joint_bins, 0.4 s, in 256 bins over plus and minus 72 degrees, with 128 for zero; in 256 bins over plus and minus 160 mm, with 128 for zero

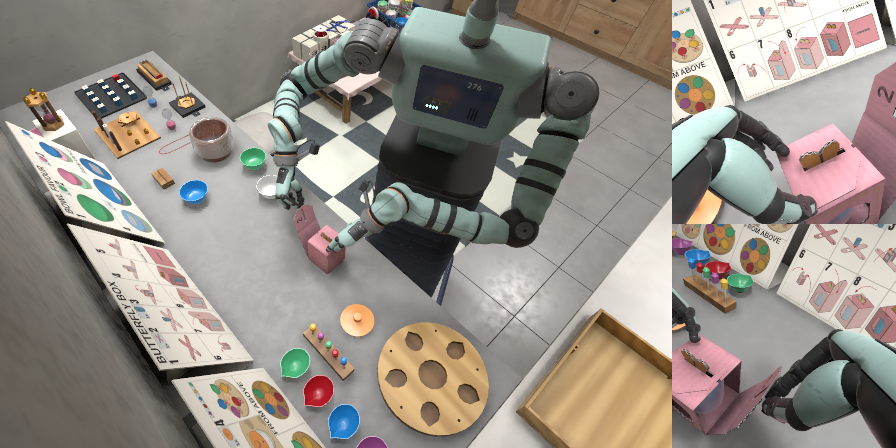R joints -10 48 5 132 74 -81 75, 369 -277 148, -1 49 -87, 96 -24 -14, 0, tips 12 32 104, 16 41 105, 5 37 58. L joints 52 10 -65 94 41 -72 98, 411 -154 110, -14 -44 -89, -95 32 -1, 28, tips 11 -12 105, 13 -68 106, 5 -37 63. Torso joints 308. Base. Camera 963 53 992, -55 -21 -81, -37 93 2

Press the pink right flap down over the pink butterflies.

137 120 113 135 105 122 144 70 128 112 129 127 147 130 128 128 132 128 128 128 128 128 129 128 76 130 129 128 127 128 128 128 128 128 129 128 128 128
